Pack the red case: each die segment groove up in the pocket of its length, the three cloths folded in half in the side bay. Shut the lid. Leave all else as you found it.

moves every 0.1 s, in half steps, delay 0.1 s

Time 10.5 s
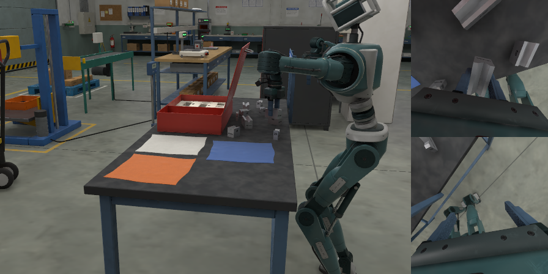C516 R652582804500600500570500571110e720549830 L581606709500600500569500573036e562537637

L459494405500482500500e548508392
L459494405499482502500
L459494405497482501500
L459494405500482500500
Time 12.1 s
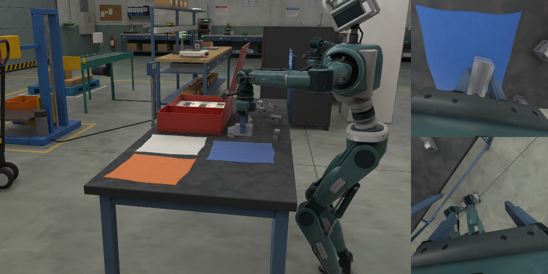C516 R652582803500600500570500571110e719549830 L538607634501600500529499596036e598547589

L425504434499488502500e471490522
L425506434500488500500e464488526
Re500498500 L429510438499490502500e458490530
L450524456e466498527
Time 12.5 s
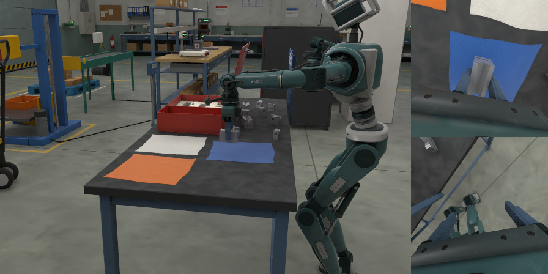C516 R652581803500600500570500571110e720549830 L522609619501600501521499598036e592545593

L470536478499498502500e476502520
L488538492
L496532500
L499522502
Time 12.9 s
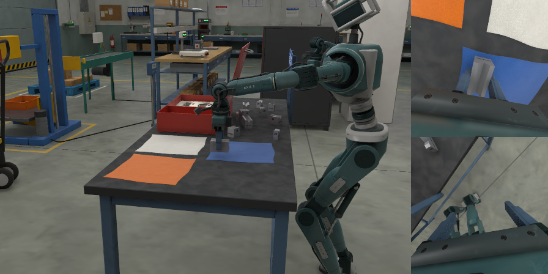C516 R652582803500600500570500571110e720549830 L514617612500600500518500598036e586545597

L500512504
hold
L501496503
hold
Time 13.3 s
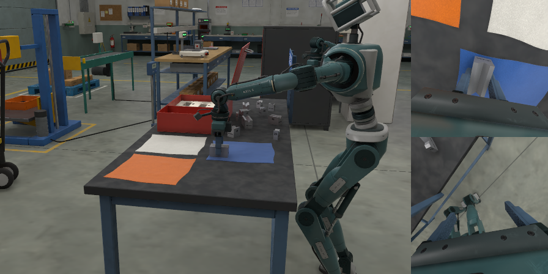C516 R652582803500600500570500571110e719549830 L514621612500600500518500598036e585546598

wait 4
L502492501
hold
hold
hold
L500500500500498500524
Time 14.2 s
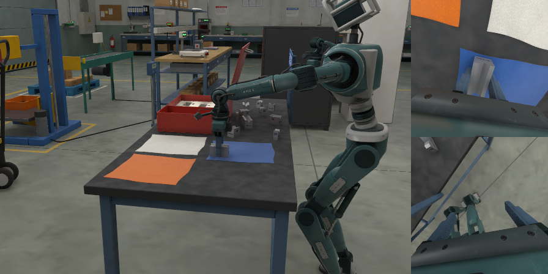C516 R652582803500600500570500571110e719549830 L514621612500600500518500598036e586546598

hold
hold
hold
hold
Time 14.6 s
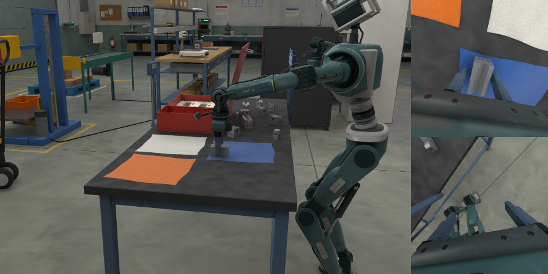C516 R652582804500600500570500571110e720549830 L514621613500600500517500598059e586546598

hold
hold
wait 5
L500480500
L502454501
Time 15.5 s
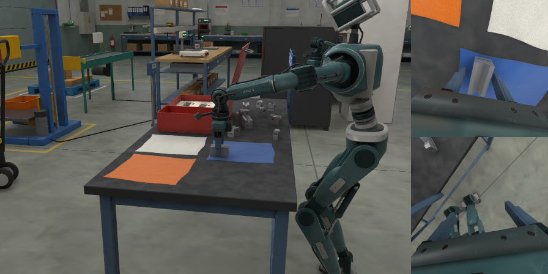C516 R652582803500600500570500571110e720549830 L515621612500600500517500598060e586546598

L506428507500502500500
L515418515
L538438537500506500500
L559468559500510500500
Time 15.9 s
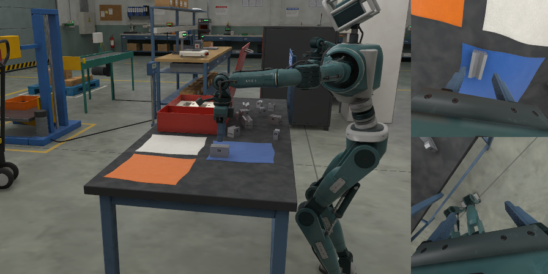C516 R652582804500600500570500571110e719549830 L517606615500600500519500598060e588544596

L569490570500510500500
L570498573500510500500
L571500571501510498500
L572500574501510498500
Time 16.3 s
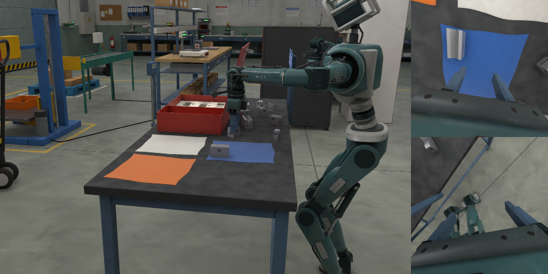C516 R652582804500600500570500571110e719549830 L531603630499600500526501596060e595545591

L572502574501510498500
L572502574501510498500
L572500574501510498500
L571500576501510498500
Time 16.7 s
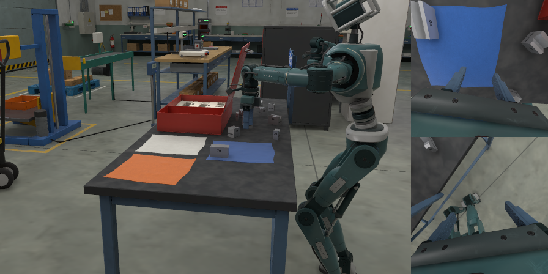C516 R652582803500600500570500571110e719549830 L546603645500600500533500594060e597546589

L571500576500510500500
Re499500502 L569500577500510500500e471486520
L563502580501510498500e458480531
L553502587501510498500e443476545
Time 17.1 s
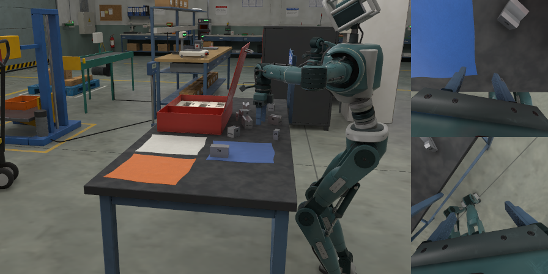C516 R652582803500600500570500571110e719549830 L561603661499600499540501592060e593545592

L544504592501510498500
L537504593501510498503
L534506596501510498500
L532504595502510501500
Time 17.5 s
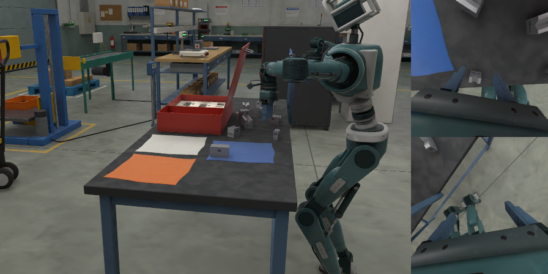C516 R652582804500600500570500571110e719550830 L570604681500600499547501588063e579540605

L533504598502510501500e441482598
L533504598503510499500e449482604
L533506598501510498500
L534506596500510500500
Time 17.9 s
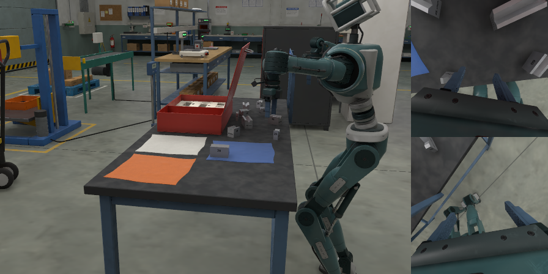C516 R652582804500600500570500571110e719549830 L577605702500600500553500585063e566536626

L535504594500510500500
L532504595503510499500
L532504595503510499500e494498607
L533508593502510501503
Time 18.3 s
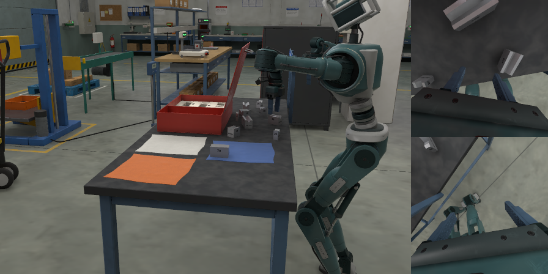C516 R652582804500600500570500571110e719549830 L584606720500600499558500581063e560536650

L531524584500508500500
L524542570500508500500
L513554541
L504558515
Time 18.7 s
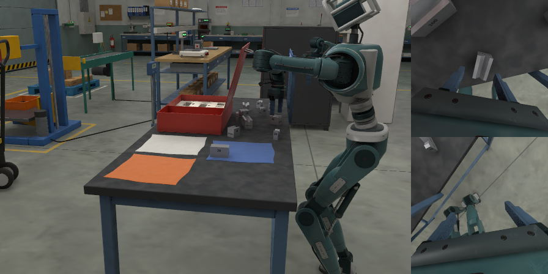C516 R652582804500600500570500571110e719549830 L590611738500600499563501577066e561539671

L500548500
L498534499
L498518499
hold
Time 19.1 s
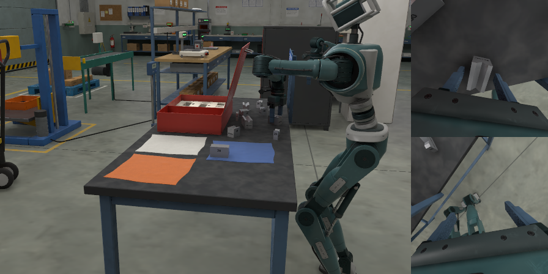C516 R652582804500600500570500571110e719549830 L590622739500600499564501577066e561545674

hold
hold
L500500500500500500460
L500500500500500500460
L500500500500500500460
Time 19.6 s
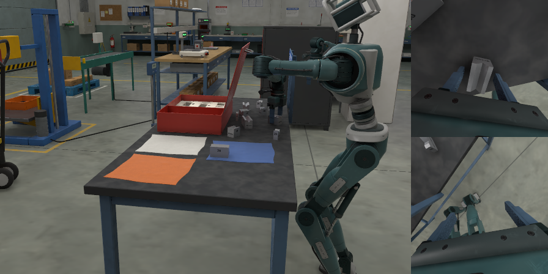C516 R652582804500600500570500571110e719549830 L590622739500600500564501577062e561545674

L500500500500500500460
L500500500500500500460
L502500501501500498461
hold
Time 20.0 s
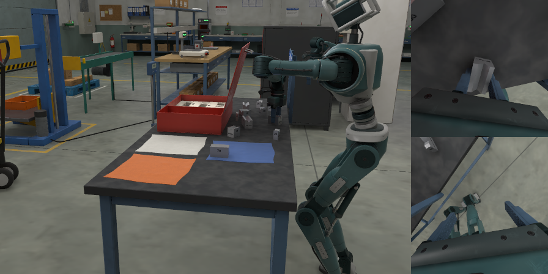C516 R652582803500600500570500571110e719549830 L590622739500600499564501577036e561545674

hold
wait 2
L502478501e501480498
Re500498500 L503454499501498498500e501468494
L495426491502496501500
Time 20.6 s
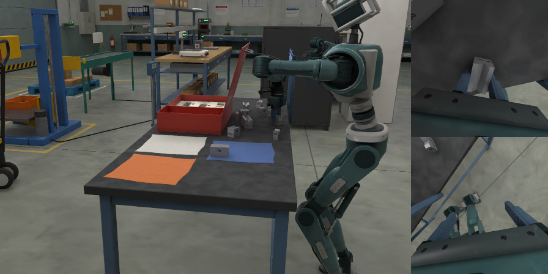C516 R652582804500600500570500571110e719550830 L590621739501600499564500577036e561544673

L490412474502494501500
L479434445500492500500
L469466418500490500500
L464490405500490500500
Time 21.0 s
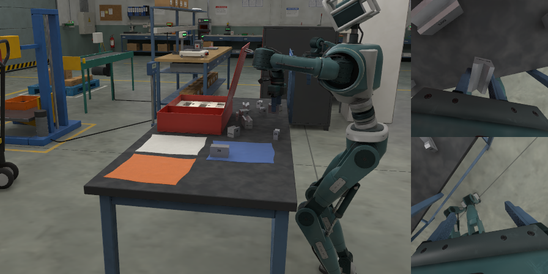C516 R652582804500600500570500571110e719549830 L588606733500600500561499580036e560536665

L464494403500490500500e507494391
L465496406499490502500e514496390
L465494406499490502500e523500394
L464496405498490499500e531504391
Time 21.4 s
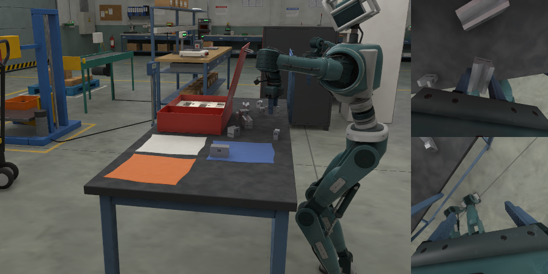C516 R652581803500600500570500571110e720549830 L581605716501600501555499583036e561536641

L464496403498490499500e540510391
L464496403499490502500e549512395
L464494403499492502500e557512403
L464494405500492500500e563514408
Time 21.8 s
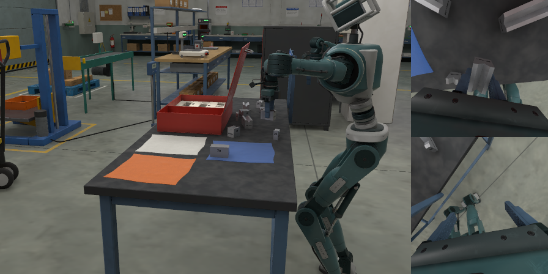C516 R652582803500600500570500571110e720549830 L573605692500600501548499588036e570538618

L462494404500490500500
L462496404499490502500
L461496406499490502500
L453496413498490499500
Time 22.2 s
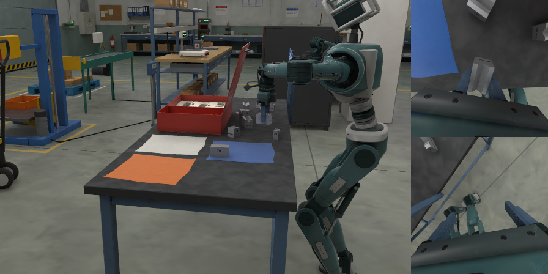C516 R652582803500600500570500571110e720549830 L565604672500600501542499591036e584542599

L441498421498488499500
L428500431500488500500
L419502440499488502500
L415504445499488502500
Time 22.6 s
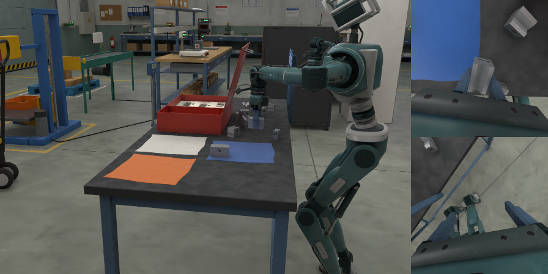C516 R652582803500600500570500571110e720549830 L553605655501600501534499594036e594545592

L415504445500488500500
L415502445500488500500
L416504447499488502500
Re499500502 L417510450499488502500e471490522
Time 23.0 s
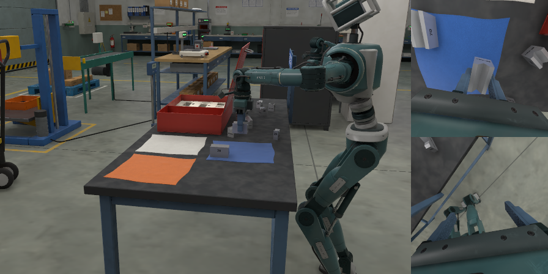C516 R652582803500600500570500571110e720549830 L535607642501600501526499597036e592545593

L425520453499488502500e469490526
L448534470499492502500
L475546487
L494544499
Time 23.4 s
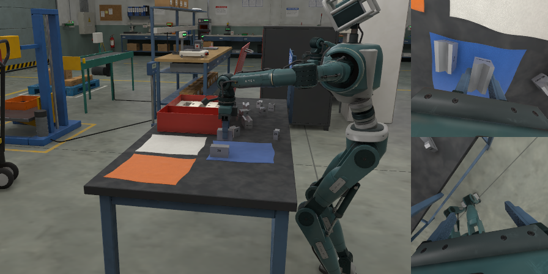C516 R652582803500600500570500571110e719549830 L521612632501600500518500598036e586544598

L499534502
L500522504
L500512504
L499504502
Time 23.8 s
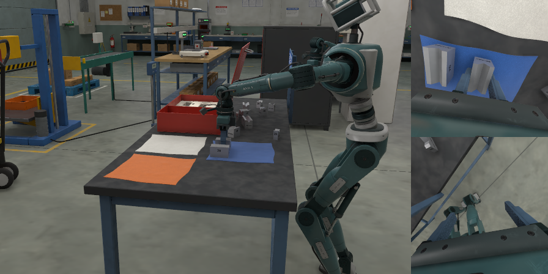C516 R652582803500600500570500571110e719549830 L520621632501600500518500598036e584546599

hold
hold
L502502501500500500524
hold
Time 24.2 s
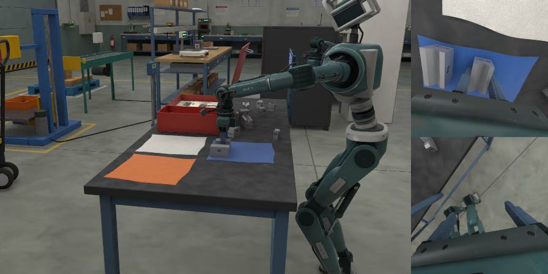C516 R652582803500600500570500571110e719549830 L520622632500600500518500598036e584546599

hold
hold
hold
hold
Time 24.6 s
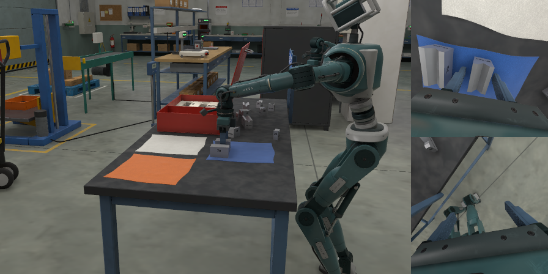C516 R652582804500600500570500571110e719549830 L520622632500600500518500598060e584546599

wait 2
L501478498
L501452498
L507424503
L522414510
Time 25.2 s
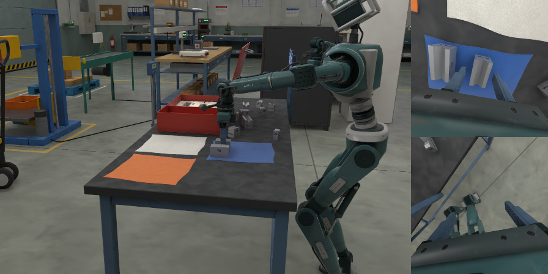C516 R652582803500600500570500571110e719549830 L520615632500600500518500598060e585545598

L549436528500504500500
L574470546500510500500
L587492556501512498500
L590498558501510498500
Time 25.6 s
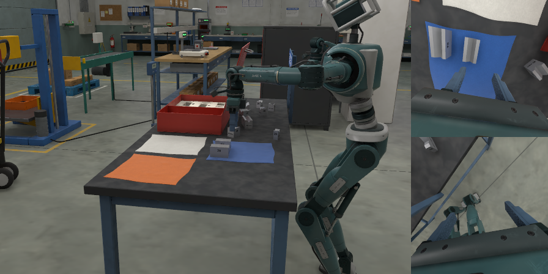C516 R652582803500600500570500571110e719549830 L532604639500600500523500597060e591544594

L590500558501510498500
L592502559501512498500
L592502559501512498500
L591502560500512500500
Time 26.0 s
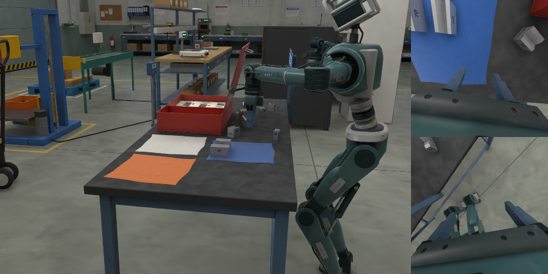C516 R652582804500600500570500571110e719549830 L551604651500600500531500595060e595545591

L585502564500512500500
Re499500502 L577502574501512498500e464484526
L558502585501516498500e440474546
L540502597501522498500e422472568
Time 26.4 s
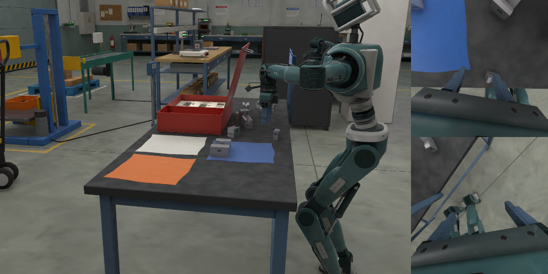C516 R652581803500600500570500571110e719549830 L568604666500600500539500592060e592544593

L531504603501524498500e415472587
L523504606501524498500
L521502606501524498500
L521502606500524500500
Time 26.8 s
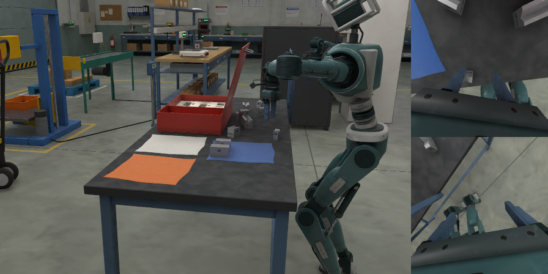C516 R652582803500600500570500571110e719549830 L574604688500600500554500584060e574538611

L521502606502524501500e450484613
L522502604503522499500
L520502603503522499500
L521502606500524500500
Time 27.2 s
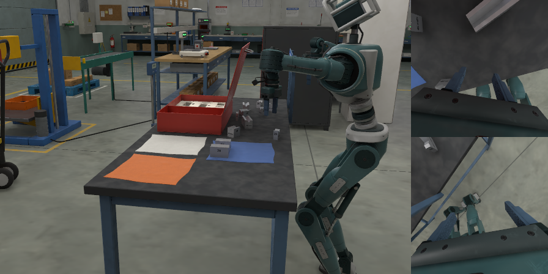C516 R652582804500600500570500571110e719550830 L578605710501600500568500574060e563535635

L521502606500524500500
L523502606502524501500e498500613
L521502606502524501500e506502610
L519502605502524501500e513506604
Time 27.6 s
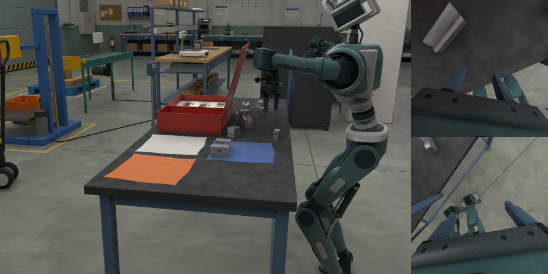C516 R652581804500600500570500571110e719550830 L583605733500600500580500560060e560536660

L513504604500520500500e520508599
L504502605502518501503
L497502604502516501500
L491502603503514499500
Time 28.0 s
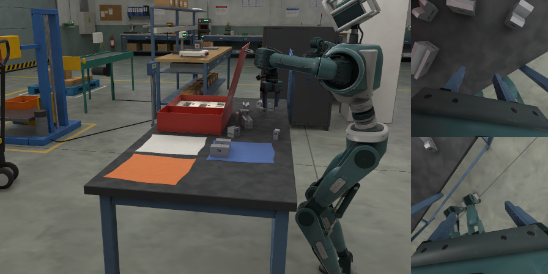C516 R652582804500600500570500571110e719550830 L585606755500600500588500548063e564537682

L486504605500512500500
L484506605502512501500
L487518599502512501500
L488532586502510501503
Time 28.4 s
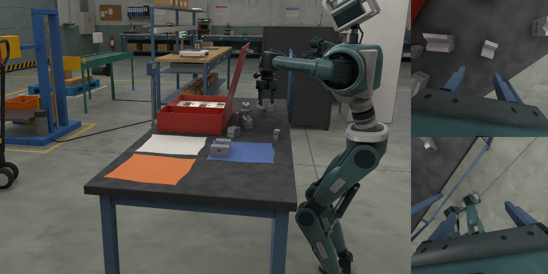C516 R652582804500600500570500571110e719550830 L582607778501600500592499539063e573542701

L491546555e549530552
L493556521501502503500e524526524
L493552501
L496538500
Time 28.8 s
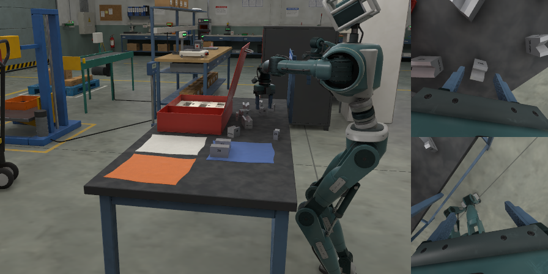C516 R652582803500600500570500571110e719549830 L581617787500600500593500536066e584549713

L497518501
hold
hold
hold
hold
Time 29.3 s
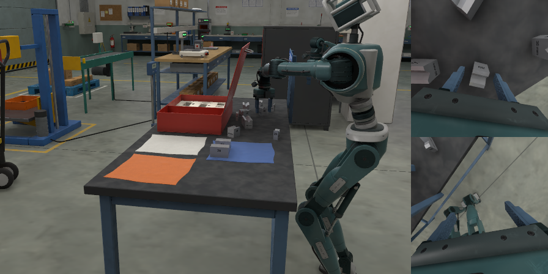C516 R652582804500600500570500571110e719549830 L581621787500600500593500536066e584552713

L500500500500500500460
L500500500500500500460
L500500500500500500460
L500500500500500500460
L500500500500500500460
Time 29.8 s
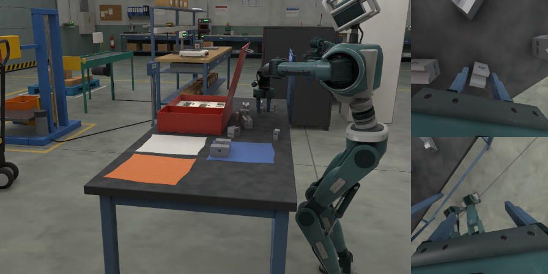C516 R652582804500600500570500571110e719549830 L581621787500600500593500536049e584552713

L500500500500500500465
hold
hold
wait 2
L501480498
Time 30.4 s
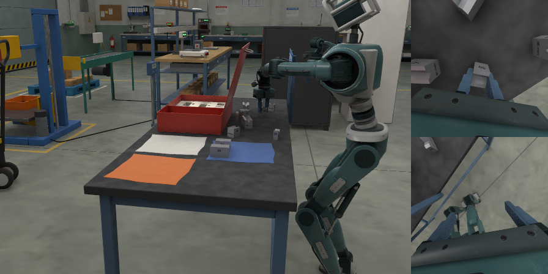C516 R652582804500600500570500571110e719549830 L581621787500600500593500536030e584552713

L502456496499500497500
L500430485
L504420467500496500500
L506442437500492500500e446456439
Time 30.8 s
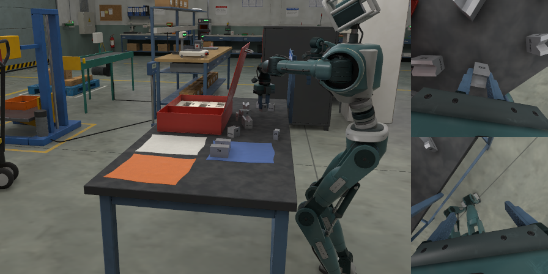C516 R652582804500600500570500571110e719549830 L581613786501600500593499536030e582547712

L511474411500490500500e438464418
L512494398501488498500e441476412
L513498396499488497500e451484414
L511498397498488499500e459484414
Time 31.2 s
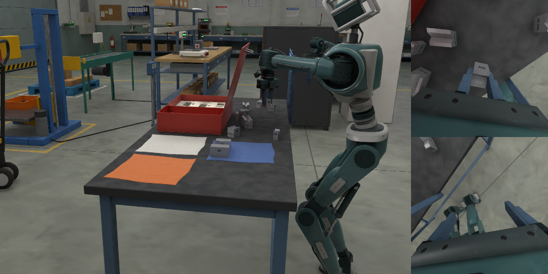C516 R652582804500600500570500571110e719550830 L583605769500600501591499542030e570540696

L507500396498486499500e467482413
L498498396498482499500
L491498397500480500500
L482500398500478500500
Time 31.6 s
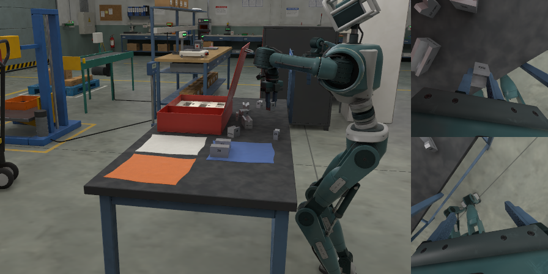C516 R652582804500600500570500571110e719550830 L585605748501600500586499551030e563536677

L478500398498478499500
L477500400498478499500
L477500400498478499500e504494397
L477500400500476500500e512496394
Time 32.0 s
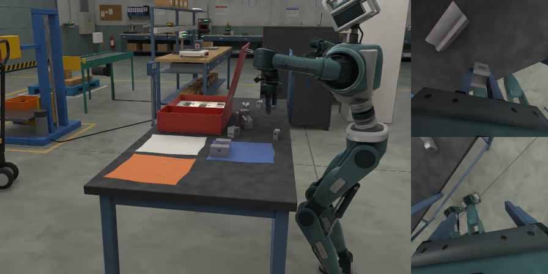C516 R652582804500600500570500571110e719550830 L581605726501600500577499564030e560536655

L477500400500476500500e520502391
L478500398498478499500e528506392
L477500400497478501500e536508394
L477498400499478502500e548506392
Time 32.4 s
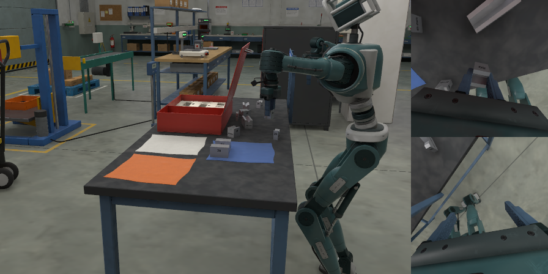C516 R652582803500600500570500571110e719549830 L576605704501600501565499576030e564536631

L477498400500478500500
L477498400498478499500
L474498401498478499500
L469500403500478500500
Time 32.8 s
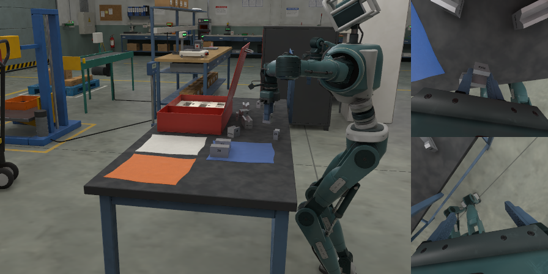C516 R652582803500600500570500571110e719550830 L571605683501600500551499586030e576539609

L460500408499476502500
L441500426497478501500
L421500445498484499500
L408502461500486500500
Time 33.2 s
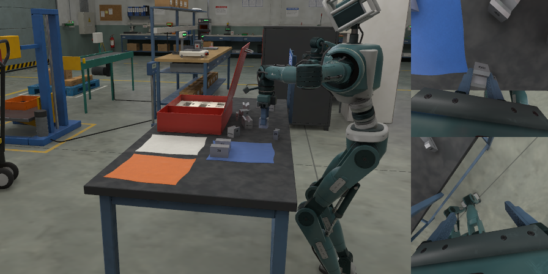C516 R652581803500600500570500571110e719550830 L563606664501600500536499593030e590544594

L405504468500486500500
L402502474499486502500
L401502476499486502500e471486526
L401506476499486502500
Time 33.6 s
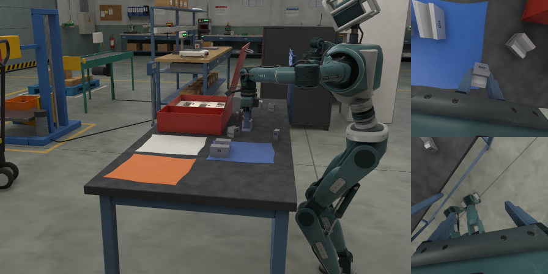C516 R652582803500600500570500571110e719550830 L543607656502600500526499597030e587544597

L409514477499488502500
L439532484500492500500
L472544494
L491544500
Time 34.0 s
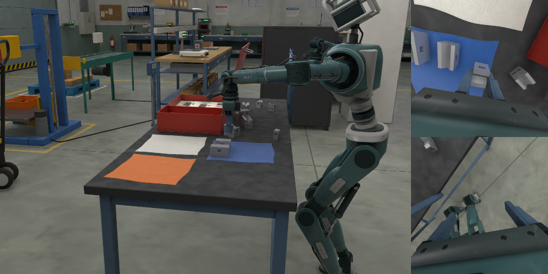C516 R652582804500600500570500571110e719550830 L525611651502600500518500598030e581543603

L498532504
L501516503
hold
hold
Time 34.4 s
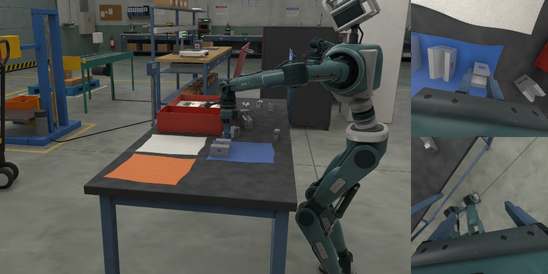C516 R652582804500600500570500571110e719550830 L524618651501600500518500598030e579544604

hold
L499500502499500502500
L499502502
L499506502
L500508500501500503500
